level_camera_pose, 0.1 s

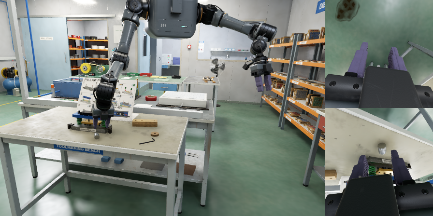R -294 353 962, -25 88 40, -89 -5 -45, 46. L 511 162 1013, 18 95 -26, -93 8 -35, 42. Base. Camera 463, 1 26 97, 100 -2 0
R426588490475588540411495455046 L628541503518595474407508465042 B500500500

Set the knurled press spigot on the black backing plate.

R419592499474583550410498457046
